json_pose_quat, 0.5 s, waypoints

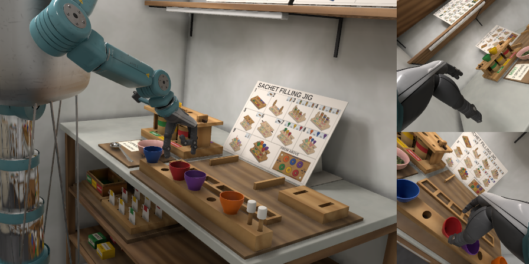R 70 -480 125, 0 0 -100, 77 -64 0, 46, tips 15 5 124, 14 88 126, 6 43 74. L 464 101 231, 27 -44 -86, -45 73 -51, 96, tips 15 12 123, 21 -106 124, 4 -106 125. Base. Camera -1029 -821 495, 93 25 -26, 28 -96 7
{"right": {"position": [0.070, -0.480, 0.125], "rotation": [0.001, -0.905, -0.425, -0.002], "gripper": 0.046, "thumb": [0.015, 0.005, 0.124], "index": [0.014, 0.088, 0.126], "middle": [0.006, 0.043, 0.074]}, "left": {"position": [0.464, 0.101, 0.231], "rotation": [0.072, -0.261, 0.928, -0.257], "gripper": 0.096, "thumb": [0.015, 0.012, 0.123], "index": [0.021, -0.106, 0.124], "middle": [0.004, -0.106, 0.125]}, "base": [0.000, 0.000, 0.000]}

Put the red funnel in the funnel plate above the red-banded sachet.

{"right": {"position": [0.065, -0.482, 0.090], "rotation": [0.000, -0.905, -0.425, -0.001], "index": [0.015, 0.088, 0.126], "middle": [0.006, 0.044, 0.074]}, "left": {"position": [0.465, 0.101, 0.231]}}
